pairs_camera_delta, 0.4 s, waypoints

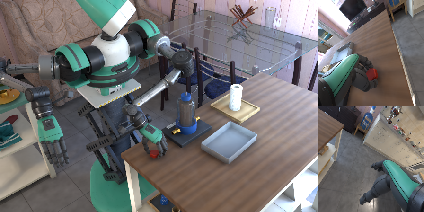R -350 163 1131, 6 82 57, 45 49 -75, 96, tips 15 -12 123, 21 106 124, 4 106 125, -13 107 122, -28 104 102. L -22 204 1367, 6 82 57, -90 -20 38, 40, tips 15 -20 124, 21 -74 125, 4 -77 125, -13 -70 121, -28 -72 110. Base. Camera 968, -5 -82 -57

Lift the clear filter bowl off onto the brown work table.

R: position x=+0 y=-1 z=+0 thumb thumb_x=+0 thumb_y=+0 thumb_z=+0 | L: position x=+34 y=-105 z=-18 rotation rx=+1.3 ry=+21.8 rz=+15.2 grip=+28 thumb thumb_x=+0 thumb_y=+15 thumb_z=+0 index index_x=+0 index_y=-14 index_z=+0 middle middle_x=+0 middle_y=-12 middle_z=+0 ring ring_x=+0 ring_y=-18 ring_z=+0 little little_x=+0 little_y=-18 little_z=-1 | base forward=+0 left=+0 turn_left=+0.0
